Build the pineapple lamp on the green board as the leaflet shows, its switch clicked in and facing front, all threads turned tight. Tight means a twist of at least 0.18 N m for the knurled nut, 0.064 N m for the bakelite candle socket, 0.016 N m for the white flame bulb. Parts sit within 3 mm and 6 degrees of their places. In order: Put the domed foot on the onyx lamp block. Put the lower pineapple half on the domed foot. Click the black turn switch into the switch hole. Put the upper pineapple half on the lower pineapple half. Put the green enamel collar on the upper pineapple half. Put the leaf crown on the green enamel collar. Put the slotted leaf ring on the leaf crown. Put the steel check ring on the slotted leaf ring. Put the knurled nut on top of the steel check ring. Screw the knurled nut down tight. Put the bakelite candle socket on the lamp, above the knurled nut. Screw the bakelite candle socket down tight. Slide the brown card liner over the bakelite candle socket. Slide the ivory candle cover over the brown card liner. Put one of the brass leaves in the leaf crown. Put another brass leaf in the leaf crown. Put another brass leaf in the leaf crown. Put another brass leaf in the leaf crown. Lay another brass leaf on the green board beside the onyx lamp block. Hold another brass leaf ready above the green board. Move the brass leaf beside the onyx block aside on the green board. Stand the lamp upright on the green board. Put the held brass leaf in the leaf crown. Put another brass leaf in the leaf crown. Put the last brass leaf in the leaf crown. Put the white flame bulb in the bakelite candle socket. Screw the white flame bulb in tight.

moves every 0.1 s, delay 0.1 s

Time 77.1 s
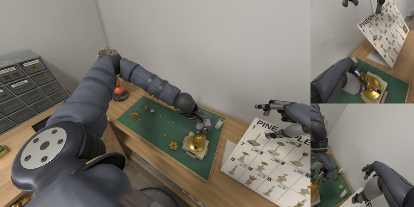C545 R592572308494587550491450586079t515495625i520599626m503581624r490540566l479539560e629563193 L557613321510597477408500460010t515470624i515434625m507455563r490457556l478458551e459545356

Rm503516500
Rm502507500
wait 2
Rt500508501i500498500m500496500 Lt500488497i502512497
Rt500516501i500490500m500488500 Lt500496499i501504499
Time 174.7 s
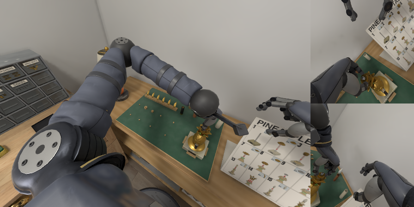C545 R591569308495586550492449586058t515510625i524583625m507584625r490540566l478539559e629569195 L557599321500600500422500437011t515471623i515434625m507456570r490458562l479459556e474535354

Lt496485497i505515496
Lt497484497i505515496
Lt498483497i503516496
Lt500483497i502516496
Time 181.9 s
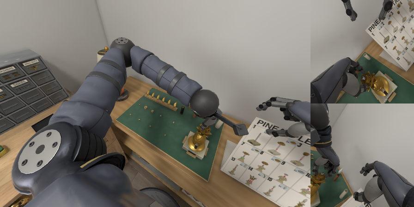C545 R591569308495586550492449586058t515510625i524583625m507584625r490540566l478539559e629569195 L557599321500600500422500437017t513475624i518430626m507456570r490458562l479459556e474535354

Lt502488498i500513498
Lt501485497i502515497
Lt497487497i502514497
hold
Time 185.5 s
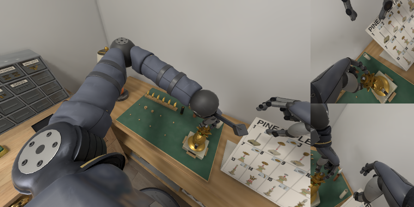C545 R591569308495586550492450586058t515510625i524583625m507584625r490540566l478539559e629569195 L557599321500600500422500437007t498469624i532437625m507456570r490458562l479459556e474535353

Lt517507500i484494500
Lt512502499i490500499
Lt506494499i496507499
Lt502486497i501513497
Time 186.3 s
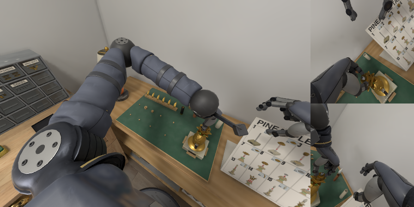C545 R591569308495586550492449586058t515510625i524583625m507584625r490540566l478539559e629569195 L557599321500600500422500437011t516471623i515434625m507456570r490458562l479459556e474535354

Lt496486497i505515496
Lt496485497i504515496
Lt497484497i503516496
Lt499483497i502516496
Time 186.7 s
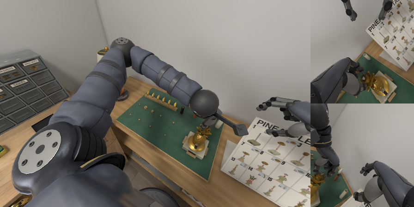C545 R591569308495586550492449586058t515510625i524583625m507584625r490540566l478539559e629569195 L557599321500600500422500437009t508470624i523436625m507456570r490458562l479459556e474535354

Lt501483497
Lt503484497i499515495
Lt496499500i503501500
Lt495502500i505498500
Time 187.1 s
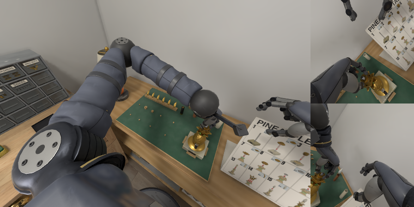C545 R591569308495586550492449586058t515510625i524583625m507584625r490540566l478539559e629569195 L557599321500600500422500437002t501465623i529441625m507456570r490458562l479459556e474535354

Lt497503500i503496500
Lt503506500i497493500
Lt511509500i489492500
Lt516508500i484493500
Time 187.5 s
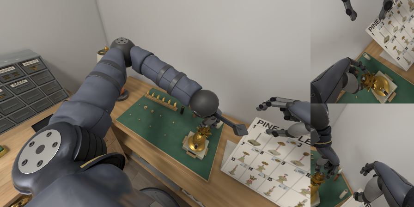C545 R591569308495586550492450586058t515510625i524583625m507584625r490540566l478539559e629569195 L557599321500600500422500437009t500470624i530435625m507456570r490458562l479459556e474535353

Lt514504500i487497500
Lt508497499i493504499
Lt503489498i499511498
Lt501485497i502515497
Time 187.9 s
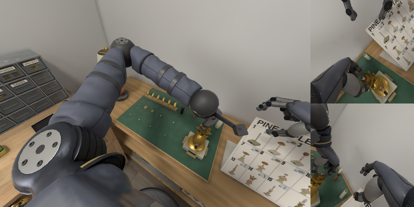C545 R591569308495586550492450586058t515510625i524583625m507584625r490540566l478539559e629569195 L557599321500600500422500437014t516473623i515432625m507456570r490458562l479459556e474535353

Lt498487497i502514497
Lt497487497i502514497
Li503514496
Lt496486497i504514496
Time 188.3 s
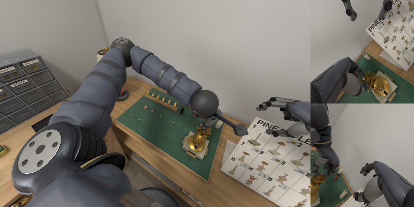C545 R591569308495586550492449586058t515510625i524583625m507584625r490540566l478539559e629569195 L557599321500600500422500437011t515471623i515434625m507456570r490458562l479459556e474535354

Lt496485497i505515496
Lt496484497i505515496
Lt498483497i504516496
Lt500483497i502516496
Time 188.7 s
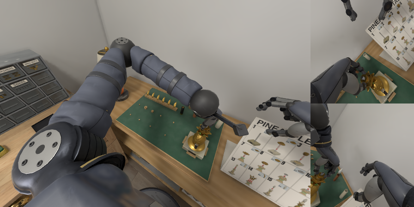C545 R591569308495586550492449586058t515510625i524583625m507584625r490540566l478539559e629569195 L557599321500600500422500437008t507469624i523436626m507456570r490458562l479459556e474535354

Lt502483497i500516495
Lt496498500i503502500
Lt496501500i504499500
Lt496503500i503497500
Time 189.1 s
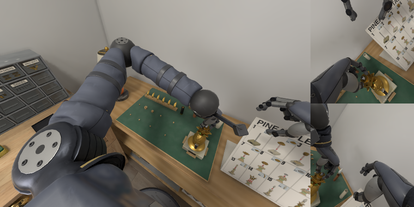C545 R591569308495586550492449586058t515510625i524583625m507584625r490540566l478539559e629569195 L557599321500600500422500437002t500466624i530440625m507456570r490458562l479459556e474535354

Lt500505500i499495500
Lt508508500i492492500
Lt515508500i486492500
Lt516506500i485494500
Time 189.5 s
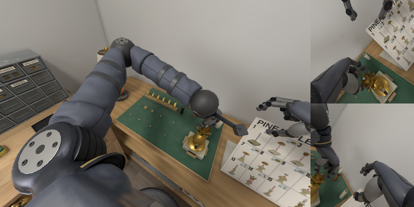C545 R591569308495586550492450586058t515510625i524583625m507584625r490540566l478539559e629569195 L557599321500600500422500437012t503472624i527433625m507456570r490458562l479459556e474535353

Lt511500499i491501499
Lt505492498i497509498
Lt501486497i501515497
Lt497486497i502515497
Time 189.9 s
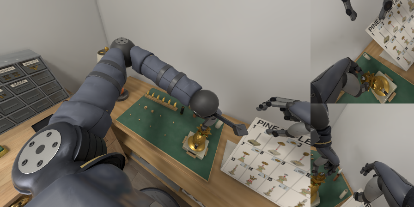C545 R591569308495586550492450586058t515510625i524583625m507584625r490540566l478539559e629569195 L557599321500600500422500437012t517472623i515433625m507456570r490458562l479459556e474535353

hold
Lt497487497i503514496
Lt497487497i504514496
Lt496486497i505515496
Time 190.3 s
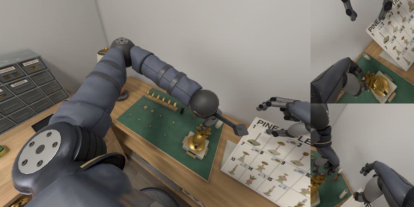C545 R591569308495586550492449586058t515510625i524583625m507584625r490540566l478539559e629569195 L557599321500600500422500437011t514471623i516434625m507456570r490458562l479459556e474535354

Lt496484497i505515496
Lt497483497i504516496
Lt499483497i502516496
Lt501483497i500516496
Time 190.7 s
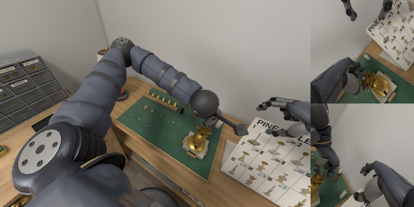C545 R591569308495586550492449586058t515510625i524583625m507584625r490540566l478539559e629569195 L557599321500600500422500437007t505468624i525437625m507456570r490458562l479459556e474535354

Lt496497500i503503500
Lt496500500i504500500
Lt496502500i505498500
Lt498503500i502497500
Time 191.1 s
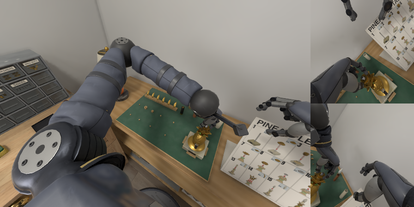C545 R591569308495586550492449586058t515510625i524583625m507584625r490540566l478539559e629569195 L557599321500600501422500437004t499466624i530439626m507456570r490458562l479459556e474535354

Lt505507500i496493500
Lt513508500i488492500
Lt517507500i484493500
Lt513503499i488498499
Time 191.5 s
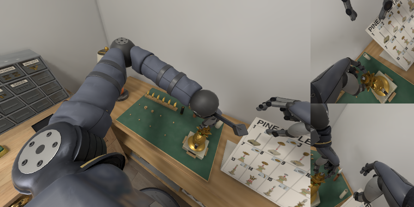C545 R591569308495586550492450586058t515510625i524583625m507584625r490540566l478539559e629569195 L557599321500600500422500437015t507473624i524431626m507456570r490458562l479459556e474535354

Lt507495499i495506499
Lt502488498i500513498
Lt501485497i502515497
Lt497487497i502514496
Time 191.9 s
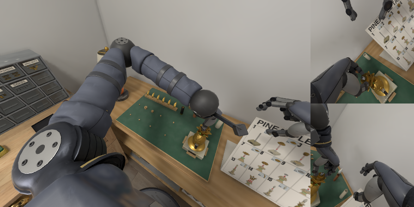C545 R591569308495586550492450586058t515510625i524583625m507584625r490540566l478539559e629569195 L557599321500600500422500437012t517471623i515434625m507456570r490458562l479459556e474535353

hold
Lt496487497i503514496
Lt496486497i504514496
Lt496485497i505515496
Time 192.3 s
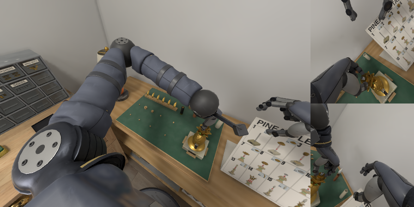C545 R591569308495586550492449586058t515510625i524583625m507584625r490540566l478539559e628569195 L557599321500600500422500437011t513471624i517434625m507456570r490458562l479459556e474535354

Lt497484497i505516496
Lt498483497i503516496
Lt500483497i501516496
Li498515495
